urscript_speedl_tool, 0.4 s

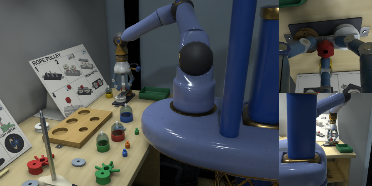R -96 432 1177, 0 100 0, -82 0 -57, 39, tips 0 -27 146, 24 14 147, -24 14 147. Base. Camera 494, -1 36 93, 100 3 0

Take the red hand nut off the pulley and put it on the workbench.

speedl(in_tool([0.000, 0.000, -0.001, -0.03, 0.00, 2.10]), a=5)
rq_move(184)
set_thumb([0.000, -0.003, 0.000])
set_index([0.000, 0.000, 0.000])
set_middle([0.000, 0.000, 0.000])
set_base([0.000, 0.000, 0.000])
